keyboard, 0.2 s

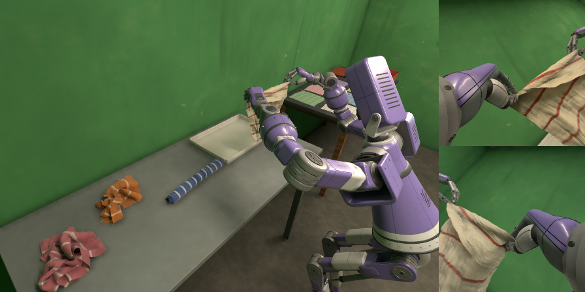R 370 465 1310, -81 58 8, -57 -82 6, 0, tips 14 37 125, 21 49 125, 4 48 126, -13 47 121. L 165 465 1073, -20 58 79, 14 82 -56, 0, tips 15 -44 122, 22 -57 125, 4 -55 124, -12 -52 122. Base. Camera 1702, 3 56 83, 100 -5 0

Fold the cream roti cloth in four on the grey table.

R> a1 f1
